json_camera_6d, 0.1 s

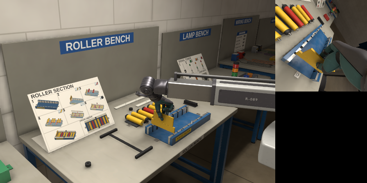R 138 137 1294, 12 97 23, 67 -25 70, 7, tips 15 34 122, 23 56 121, 7 56 123, -8 28 64, -17 31 57. Base. Camera 704, 1 -94 -35
{"arm": {"position": [0.138, 0.137, 1.294], "rotation": [-0.728, -0.065, 0.683, 0.674, -0.249, 0.695], "gripper": 0.007, "thumb": [0.015, 0.034, 0.122], "index": [0.023, 0.056, 0.121], "middle": [0.007, 0.056, 0.123], "ring": [-0.008, 0.028, 0.064], "little": [-0.017, 0.031, 0.057]}, "base": [0.000, 0.000, 0.000]}

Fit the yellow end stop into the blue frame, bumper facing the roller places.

{"arm": {"position": [0.139, 0.139, 1.299], "rotation": [-0.722, -0.068, 0.689, 0.681, -0.248, 0.689], "gripper": 0.000, "thumb": [0.016, 0.050, 0.115], "index": [0.022, 0.050, 0.119], "middle": [0.006, 0.049, 0.119], "ring": [-0.008, 0.029, 0.062], "little": [-0.016, 0.031, 0.058]}, "base": [0.000, 0.000, 0.000]}
